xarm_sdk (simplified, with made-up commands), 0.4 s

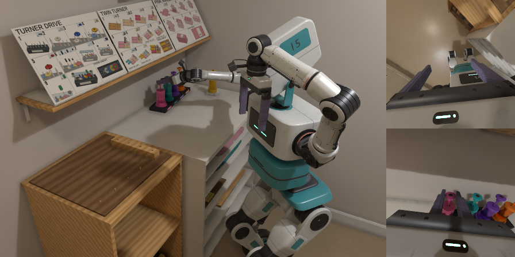R 370 -780 180, 60 -73 -34, -77 -64 1, 33. L 275 133 352, 0 0 -100, 0 -100 0, 128. Base. Camera 818 1035 876, -30 -83 -48, -94 34 0
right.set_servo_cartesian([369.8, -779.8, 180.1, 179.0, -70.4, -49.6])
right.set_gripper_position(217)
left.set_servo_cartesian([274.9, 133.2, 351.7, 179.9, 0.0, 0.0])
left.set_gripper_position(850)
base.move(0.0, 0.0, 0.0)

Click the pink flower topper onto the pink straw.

right.set_servo_cartesian([368.7, -778.5, 184.1, 179.2, -70.1, -49.7])
right.set_gripper_position(330)
left.set_servo_cartesian([274.9, 133.1, 351.6, 179.9, 0.0, 0.0])
